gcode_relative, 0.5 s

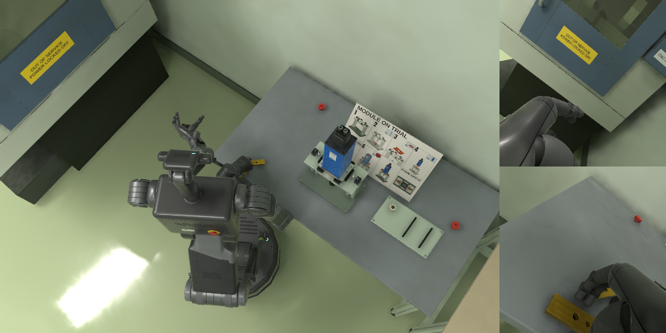R 302 -88 18, 3 4 -100, 84 -54 0, 38, tips 15 20 124, 24 74 125, 7 74 125, -10 40 66, -21 39 59. L 437 134 282, 97 -4 -25, -4 -100 -1, 96, tips 15 12 123, 23 -106 124, 6 -107 125, -10 -40 66, -22 -39 59. Base. Camera -473 -409 2026, 36 13 -92, 9 -99 -10

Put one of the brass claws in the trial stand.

T1 G91 G1 X-0.5 Y-0.2 Z-4.8 A0.0 B0.0 C0.0 S22.1
T1 M100 (thumb) -0.2 11.0 -0.1
T1 M100 (index) 0.0 -10.0 0.0
T1 M100 (middle) -0.4 -10.4 -0.3
